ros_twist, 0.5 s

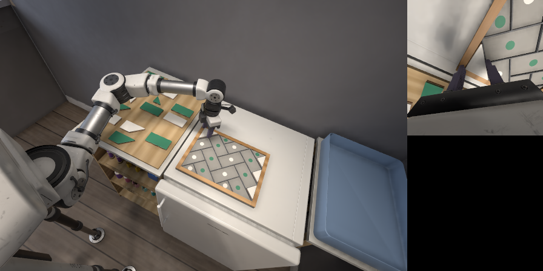R 765 -119 879, -1 -1 -100, -50 -87 1, 46. Base. Camera 302 -382 1537, 52 31 -80, 65 -75 13

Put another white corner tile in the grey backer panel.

twist: {linear: {x: 0.000, y: 0.000, z: 0.001}, angular: {x: 0.00, y: 0.00, z: 0.00}}
gripper: {position: 0.061}
cmd_vel: {linear: {x: 0.000, y: 0.000}, angular: {z: 0.000}}
